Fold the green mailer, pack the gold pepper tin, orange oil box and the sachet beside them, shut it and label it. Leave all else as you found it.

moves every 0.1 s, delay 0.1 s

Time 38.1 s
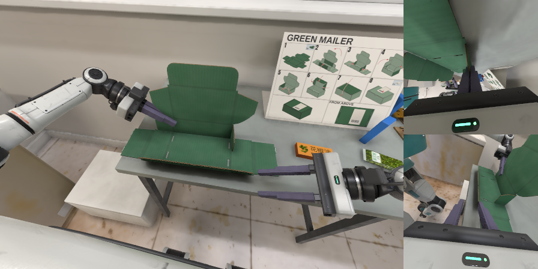C550 R538605292416549522516483597046e633559214 L479603348584553486516500599003e392565289 E512550

R481509513e493514520
R495497519
R498493520
R493493520501500499500
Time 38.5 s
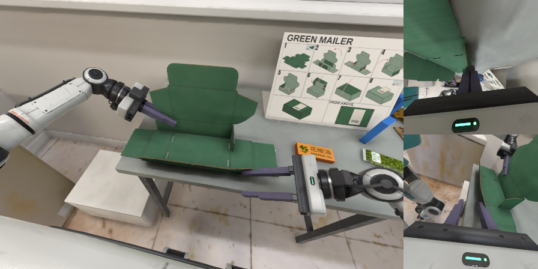C550 R530609296416549522515483597045e630566221 L479603348584553486516500599003e392565289 E512550

R486494517504500499500
R482496515508500499500
R480498513509500499500
R480498510509501499500
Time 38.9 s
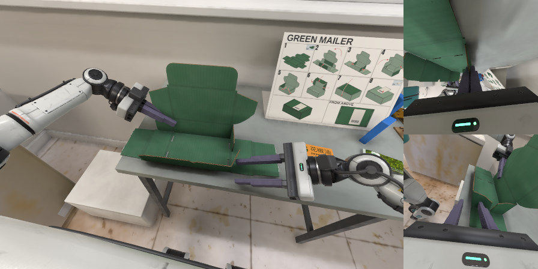C550 R525607304416549524515477596045e627569228 L479603348584552486516500599003e392565289 E512550

R481502502508501499500
R483506494508500499500
R490504495
R496501498
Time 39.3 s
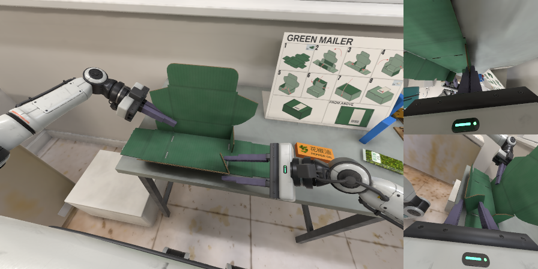C550 R517608305417547531515465592046e625572230 L479603348584553486517501599003e392565289 E512550

hold
hold
R501500504492500501461
R501498508484500502500
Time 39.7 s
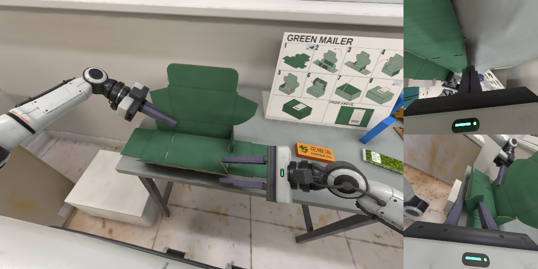C550 R516608305417547531515466593046e624572232 L479603348584553486517500599003e392565289 E512550

R501498508481500503500
R501499506482500503500
R500499504489500502500
hold
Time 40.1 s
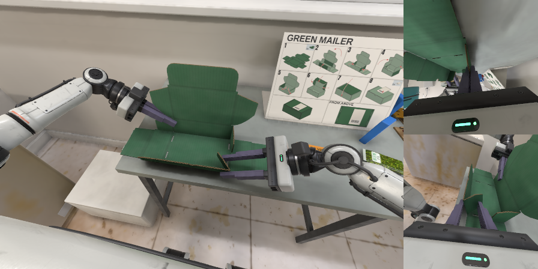C550 R517607308415550519516490598031e622573238 L479603348584553486516500599003e392565289 E512550

R500500501
R500500501500500500500
hold
R500500500500500500497
hold
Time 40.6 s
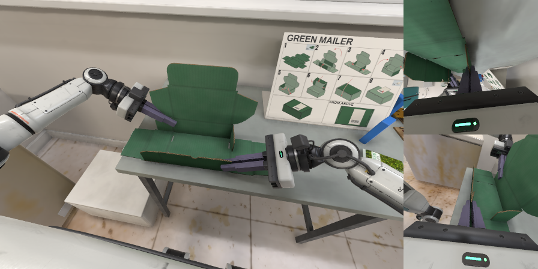C550 R517607308415550517516493598006e622573238 L479603348584553486516500599003e392565289 E512550

hold
R500501500500500500532
hold
hold
R499500500
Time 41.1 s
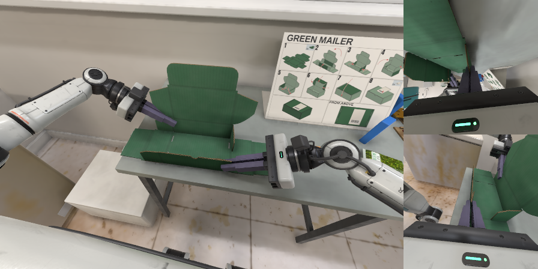C550 R517607308415550518516493598006e622573238 L479603348584553486516500599003e392565289 E512550

hold
hold
R511494498
R531483495
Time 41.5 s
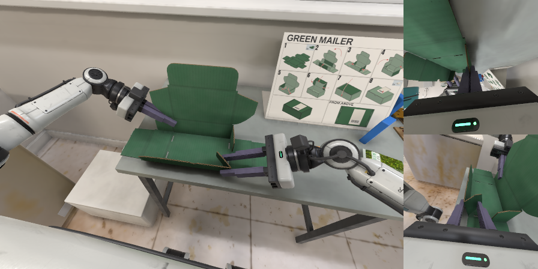C550 R516607308415550517516493598038e622573238 L479603348584553486516500599003e392565289 E512550

R541477494503498496500
R536479495508494489500
R523486500512491483500
R509494505514489478500
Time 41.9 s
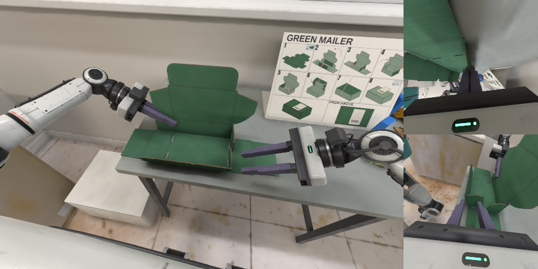C550 R531599306419555517512486598038e628564232 L479603348584553486516500599003e392565289 E512550

R500499508516488476500
R498501509517488476500
R498501509516488476500
R498499510516489475500
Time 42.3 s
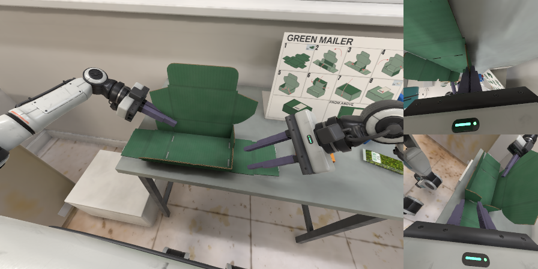C550 R533597309439576521485463592038e626559242 L479603348584553486516500599003e392565289 E512550

R498498511517489475500
R499498511517488476500
R499498511517488476500e482487529
R498497511517488476500e480485529
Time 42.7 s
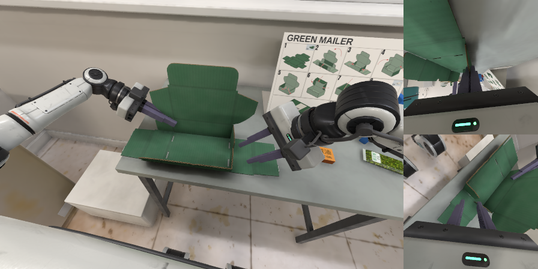C550 R533597313465588533454453575038e620555255 L479603348584553486516500599003e392565289 E512550

R498496511516489476500
R498495511516489476500
R497495511517488476500
R497494511517488476500
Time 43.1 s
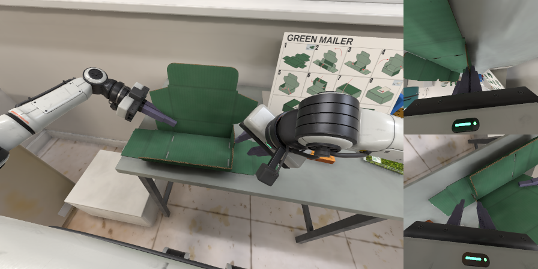C550 R532595318490585552425459553038e611549268 L479603348584553486516500599003e392565289 E512550

R497493511517489476500
R496493511517489476500e472480521
R493497511516489477500e469470521
R488502511515489478500
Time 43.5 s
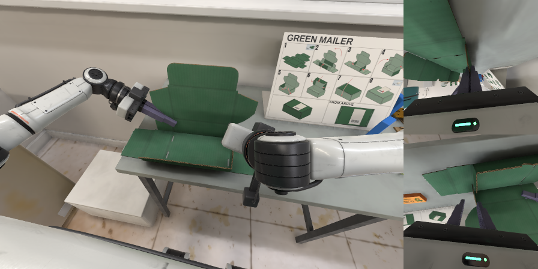C550 R530592323508568573406480529038e600542277 L479603348584553486516500599003e392565289 E512550

R488516509512492483500e455470520
R492535505508497492500e453477517
R497541506505500498500e465501510
R501540508503500500500e481517506
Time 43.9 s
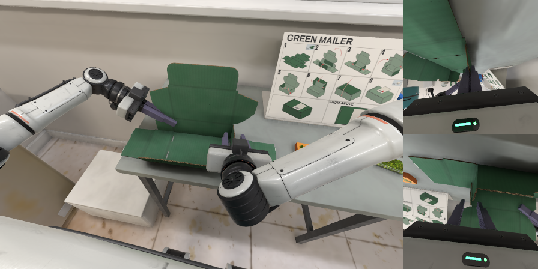C550 R526599327514550586401500516038e581531286 L480603348584552486516500599003e392565289 E512550

R503529512
R502512514498500500500
R502502514496500501500
R503501515495500501500
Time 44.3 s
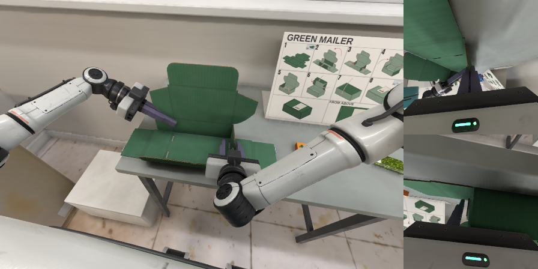C550 R526611332514548587401500516038e577536287 L479603348584553486516500599003e392565289 E512550

R503502511496500500500
hold
R500500501
hold
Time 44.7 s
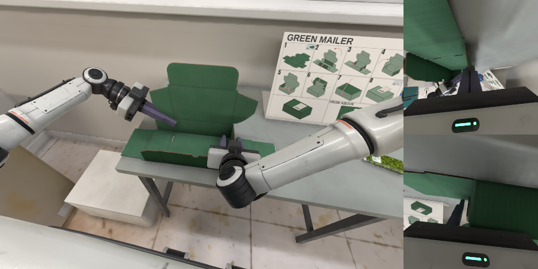C550 R527611336513552584401500516038e579533286 L479603348584553486516500599003e392565289 E512550

hold
R500500501500500500462
hold
hold
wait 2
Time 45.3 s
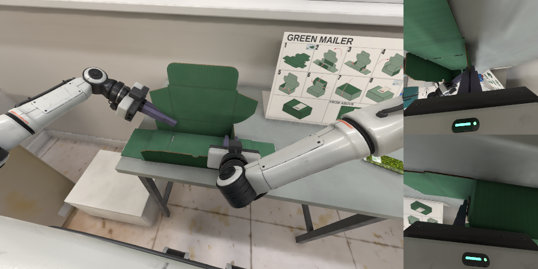C550 R527611336513552584401500515009e579533286 L479603348584553486516500599003e392565289 E512550

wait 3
L500503499500500501540
L500503499500500501540
L500503499500501500540
L501501501500500500532
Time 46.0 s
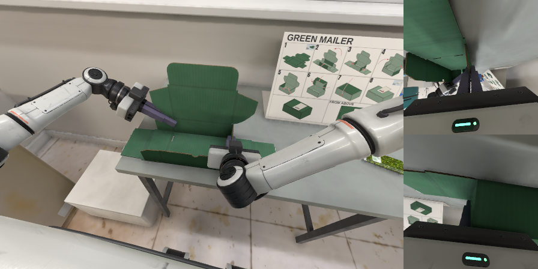C550 R527611336513552584401500515003e579533286 L479603348584553486516501599015e392565288 E512550

L500500501
hold
L487496502
L466490506
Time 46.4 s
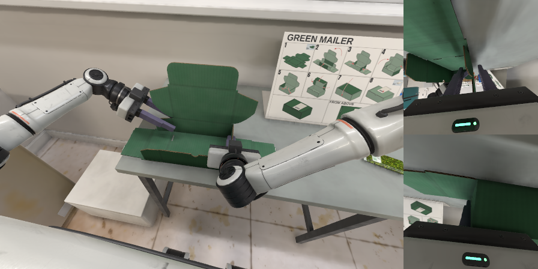C550 R527611337513552584401500516003e579533286 L479604348584553486516501599047e392565288 E512550

L451487510
L449487512
L463495519500500498500
L489509530500499497500
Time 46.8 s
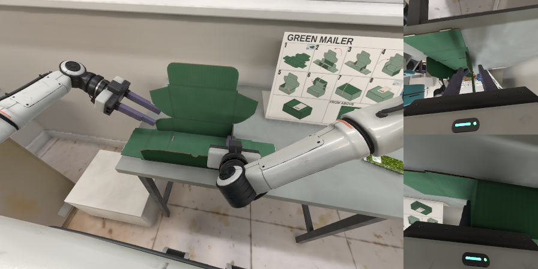C550 R527611337513552584401500516003e579533286 L461599352584553486516501599047e389561287 E512550

L514519527500499498500
L530523511500500499500e521507513
L528518495
L513509484
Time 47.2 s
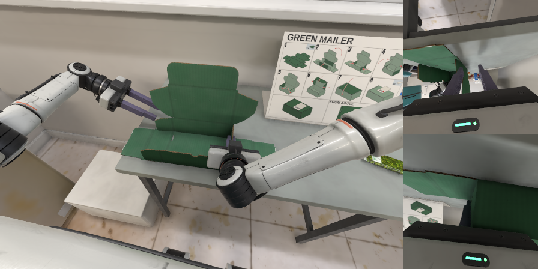C550 R527611336513552584401500515003e579533286 L463605361586550487515500599047e399564295 E512550

L503502480
L505500479
L511500481
R500500500 L516500484
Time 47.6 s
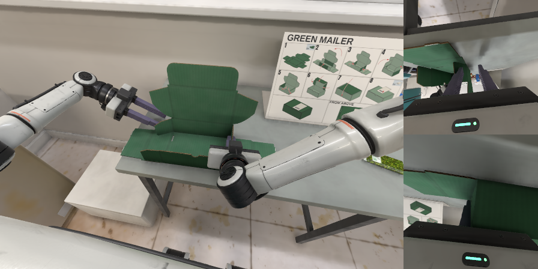C550 R527611336513552584401500515003e580533286 L468607352586550487515500599046e391566287 E512550

L519500486
L520500488
L520500494
L520500504
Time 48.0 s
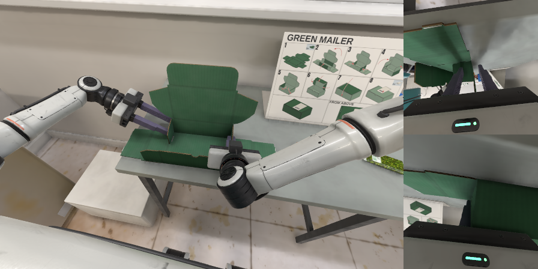C550 R527611336513552584401500515003e579533286 L475607347586550487515500599047e390567285 E512550

L517500511
L512500513
L508500511
hold
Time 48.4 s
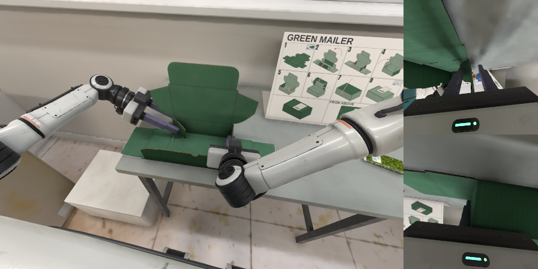C550 R527611337514552584401500516003e579533286 L483607350586550487515500599047e396569290 E512550

L493497498
L480492491
L467485491e477486487
L458478497
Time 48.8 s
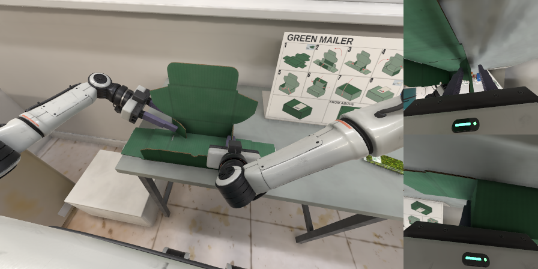C550 R527611336514552584401500516003e579533286 L479606349586550487515500599047e393568288 E512550

L457479492
L463487475
L470496460501501500500
L476501452
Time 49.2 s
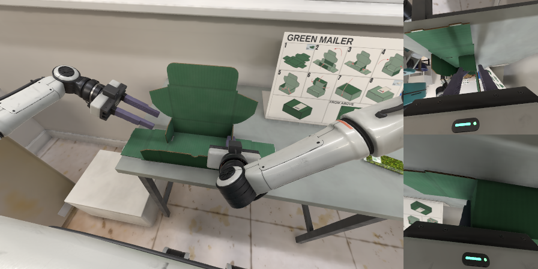C550 R527611336513552584401500515003e579533286 L462598344586550488514500599047e382560280 E512550

L480504449
L481504449500500500500
L485506451501500499500
L494511455
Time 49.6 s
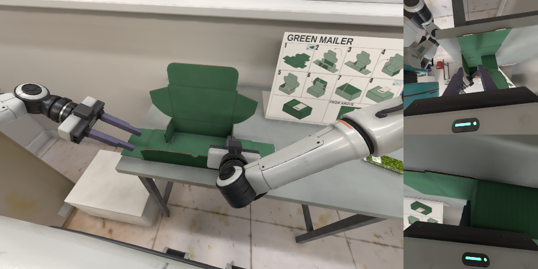C550 R527611336513552584401500515003e579533286 L452599322586550489514498599047e368545261 E512550

L509516466500501500500
L525519481
L527516498
L516508512
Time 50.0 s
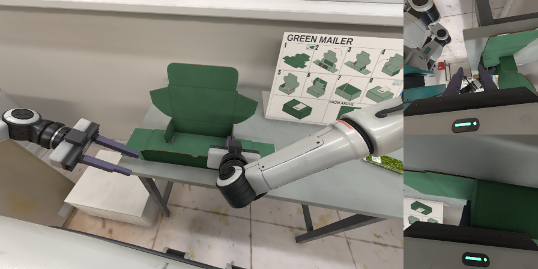C550 R527611336513552584401500516003e579533286 L455605307586550489515497599047e366536256 E512550

L508502519
L510500518e506519511
L516499515
L521499511
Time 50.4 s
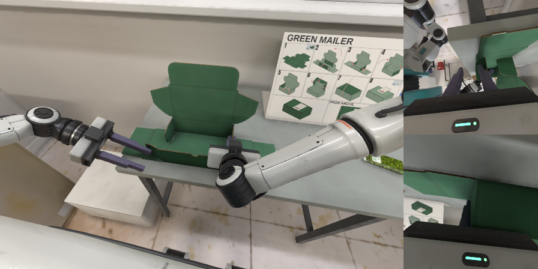C550 R527612337514552584401500516003e579534286 L462608314586550488515498599046e369548262 E512550

L523500507
L523500505
L520500500
L517500490
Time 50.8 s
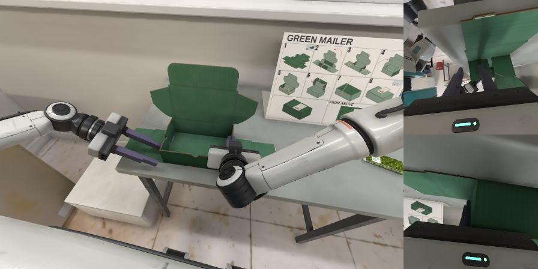C550 R527612336513552584401500516003e579534286 L471607317586550488515497599047e372554265 E512550

L513500485
L508501483
L504501487
hold
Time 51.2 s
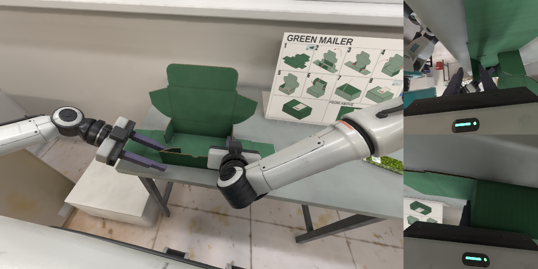C550 R526612336512552584401500515003e579533286 L477608312586550489515497599047e371554265 E512550

L495497504499500500500
L485492515498500500500
L472485519498500500500
L460478515
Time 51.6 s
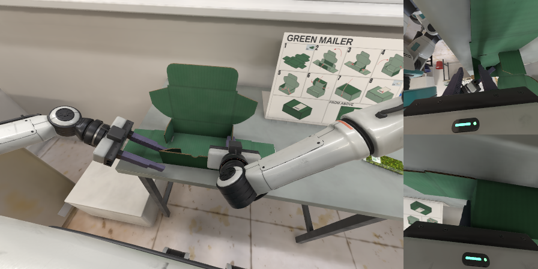C550 R527612336513552584401500515003e579533286 L474606314586550488514499599047e371553264 E512550

L453477515500501503500
L452482520501501506500
L454488526501500508500
L455493531501500511500
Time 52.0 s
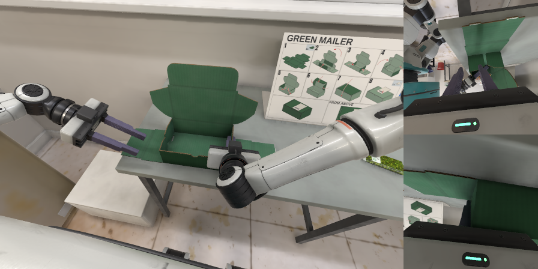C550 R527612336513552584401500516003e579534286 L452596323582555488515500599047e369545263 E512550

L455495533501500512500e508508518
L455496534502500512500
L466497526502500510500
L485500512
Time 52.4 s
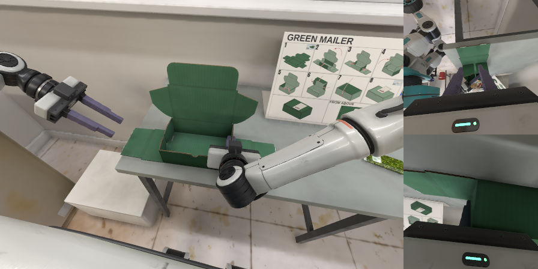C550 R527611336513552584401500516003e579533286 L432593337572568489515500599047e373548270 E512550

L497501503500500502500
hold
hold
R500500500501500503500 L501513502500501500508
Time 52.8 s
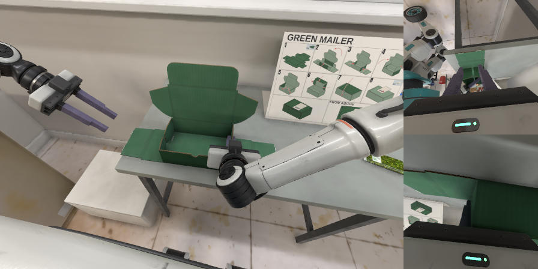C550 R527611336513552584401500515003e579533286 L430593338570571489515500599047e373549271 E512550

R501500500501500506500 L502526503
R502500500501500508500 L503531503500501500500
R502500500501500508500 L502528502
R501500500501500508500e508499497 L501517501
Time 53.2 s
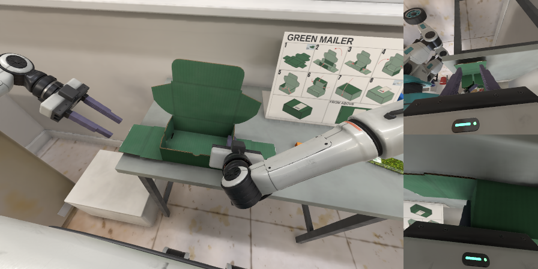C550 R527611336509552585401493515003e583534285 L431602339570570488516500599054e375552273 E512550

R501501500501500507500e505495498 L503506499
L519500497e499499498
R501501499500501502500 L533499495
L527496497496496499500
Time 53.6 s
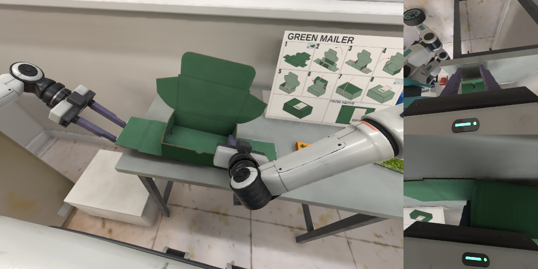C550 R528611336505551586403484515003e585532284 L435607339570570488517500599055e375554273 E512550

R500501500 L513495499491492497500
R499501500500500500500 L506492501489491496500
L506492501488490496500
R498501500500500497500 L508490502482486496500
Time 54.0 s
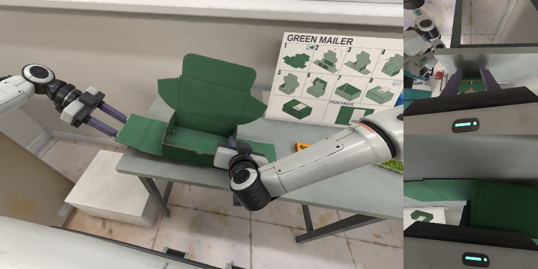C550 R528611336505551586403483516003e585533284 L442605338573567487507511599055e376555273 E512550

R498500500499500494500 L509489501476481497500
R498500500499499493500 L511490500472479498500
R498500500499499492500 L513491499470479498500
R498500500499499492500 L517491499470480499500
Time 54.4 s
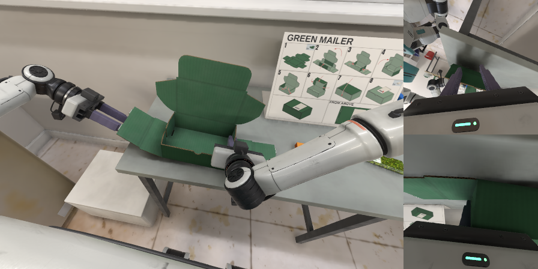C550 R528611336509552585402490517003e582532285 L446601338580559486483543588055e376555274 E512550

R497501500499498492500 L519492497470480500500
R497501500499498495500 L521493495470481501500
L521493495471482502500
L521494495473483503500e499495501
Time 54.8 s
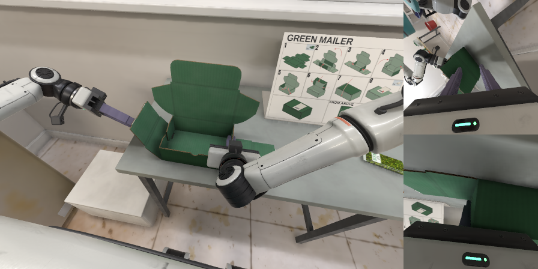C550 R527611337514552584401499517003e577531287 L454597337584552485461577551054e377555275 E512550

L522497494475485502500e500496502
L528503493483490501500
L533510493491495500500
L525512495495498498500
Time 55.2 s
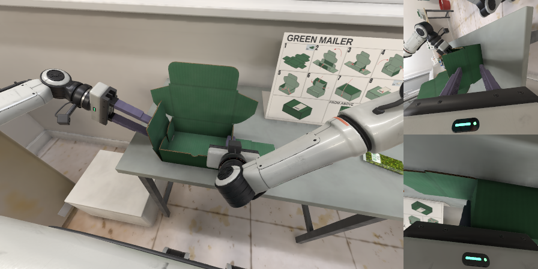C550 R527612337514552584401500516003e577531287 L465596334585550486451587513055e377555275 E512550

L514512497498499495500
L508513499499500494500
L506515499499500495500
L504516499500500498500
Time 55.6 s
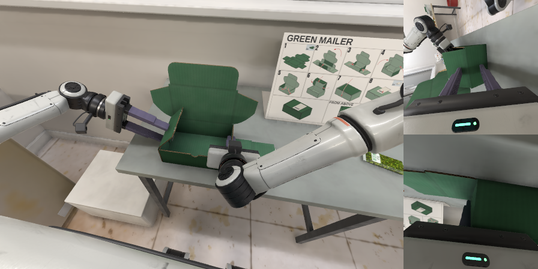C550 R527612337514552584401500516003e577531287 L473600333589543485458590507056e379560277 E512550

L502515499500500503500
L503509498502501517500
L504501497505501530500
L505498498506501537500
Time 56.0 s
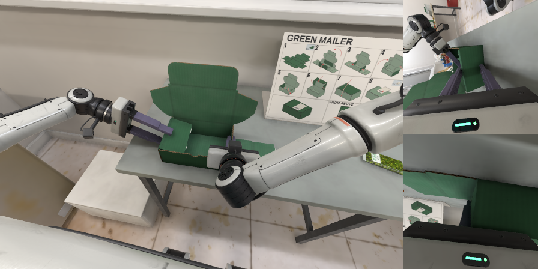C550 R527611337514552584401500516003e577531287 L476604332583554485446584509055e380557279 E512550

L505500499506500539500
L505502500506500539500
L503504500506500538500e542485544
L501506501506500538500e549484543
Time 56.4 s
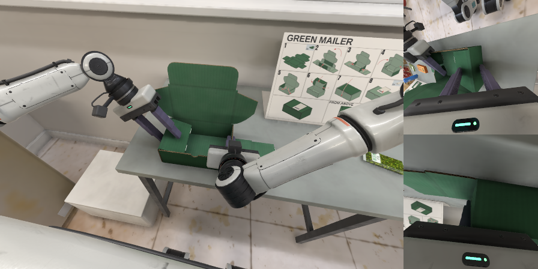C550 R527611337514552584401500516003e577531287 L478604331546589492413546515055e388552291 E512550

L500506500506500534500
L500504500504500521500
hold
hold
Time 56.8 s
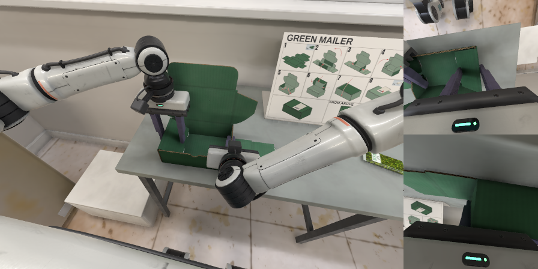C550 R526611337514552584401500516003e577531287 L478605332501600500401501517055e407547305 E512550

L495506501499499500487
R501501500 L492511502
L490513502
L491512502
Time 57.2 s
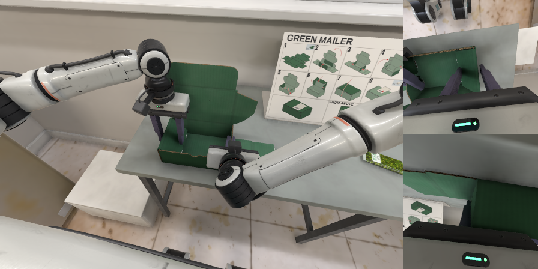C550 R527611337514552584401500516003e577531287 L476608332500600500401500516054e406548304 E512550

L494508501
L498503500500499500500
hold
hold
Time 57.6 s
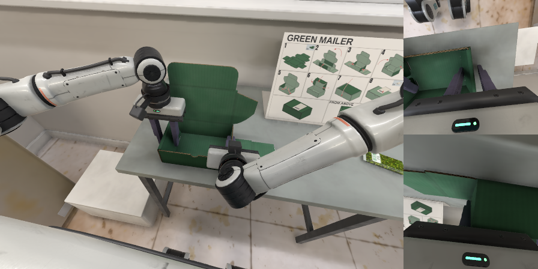C550 R527611336513552584401500516003e577531287 L474611332501600500401501515042e404549303 E512550

hold
hold
L498500501500500501460
L497500501500500501460
L497500501500500500460
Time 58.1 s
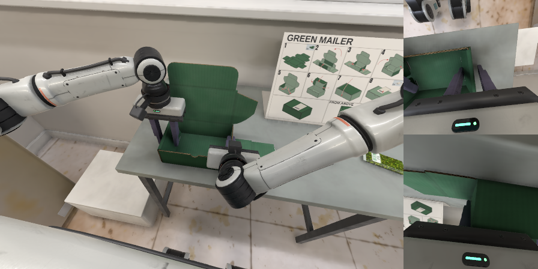C550 R527611336513552584401500516003e577531287 L474611332500600500401500515042e404549303 E512550

L497499501
L493499501501499502474
L494499501
L496499501
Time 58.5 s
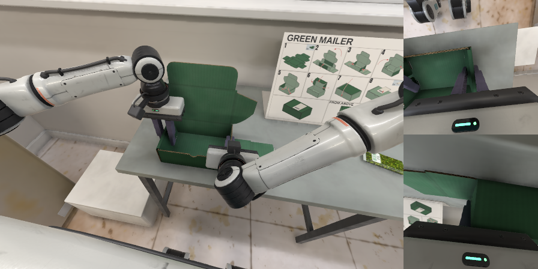C550 R526611336513552585401499516003e577531287 L474610332501600500401501516019e404549303 E512550

L498499501500500501500
hold
hold
hold
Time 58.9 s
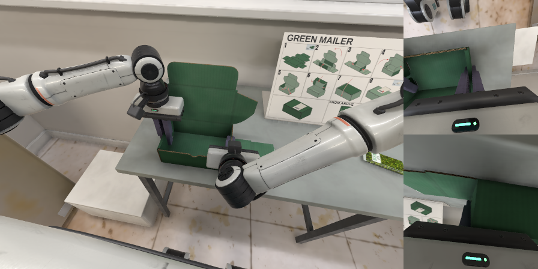C550 R526611336513552584401499516003e577531287 L473610332500600500401500516009e404548303 E512550

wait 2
L499503500500499500507
L499506500
L499507501
L499510501
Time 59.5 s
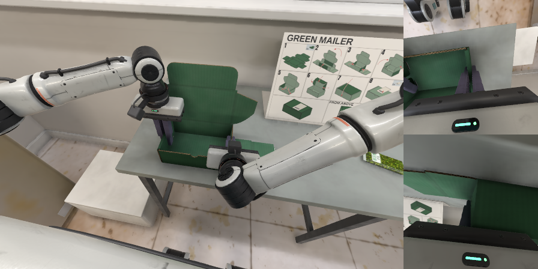C550 R526611337513552584401500516003e577531287 L473610333500600500401500516009e404549303 E512550

L499513500499500500507
L499513500
hold
hold
